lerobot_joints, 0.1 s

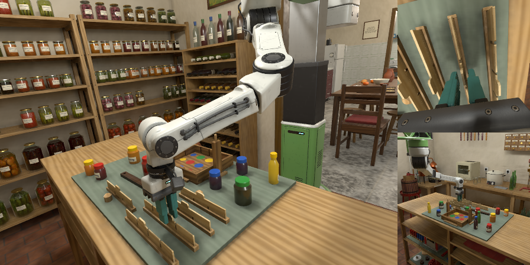R joints -43 65 94 60 -70 -74 70, 883 63 59, 0 0 -100, 100 -1 0, 20. Torso joints 608. Base. Camera 1138 503 430, -63 -72 -29, -73 68 -9
{"j1.pos": -43.1, "j2.pos": 64.6, "j3.pos": 94.4, "j4.pos": 59.7, "j5.pos": -69.8, "j6.pos": -73.8, "j7.pos": 70.3, "grip.pos": 21, "t1.pos": 607.6, "forward.pos": 0.0, "left.pos": 0.0, "turn_left.pos": 0.0}

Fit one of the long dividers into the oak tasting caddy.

{"j1.pos": -42.6, "j2.pos": 64.0, "j3.pos": 94.3, "j4.pos": 58.5, "j5.pos": -69.4, "j6.pos": -73.2, "j7.pos": 70.6, "grip.pos": 21, "t1.pos": 607.6, "forward.pos": 0.1, "left.pos": 0.0, "turn_left.pos": 0.0}
